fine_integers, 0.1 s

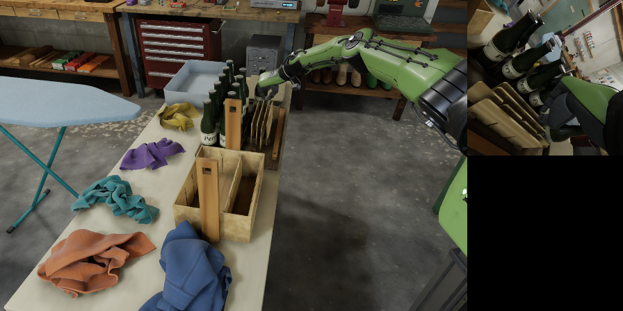R 226 -857 186, -8 -40 -91, 94 -34 7, 0, tips 15 36 124, 16 57 126, 7 44 74, -10 40 66. Base. Camera 516 248 773, -11 -78 -61, -99 14 1
22593,-85694,18629,23187,15973,-4301,0,1484,3605,12403,1592,5732,12566,657,4350,7425,-1000,4049,6621,0,0,0

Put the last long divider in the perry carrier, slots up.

22536,-85650,18393,23177,15960,-4310,0,1471,3586,12406,1619,5813,12593,656,4351,7436,-999,4049,6631,1,0,-4
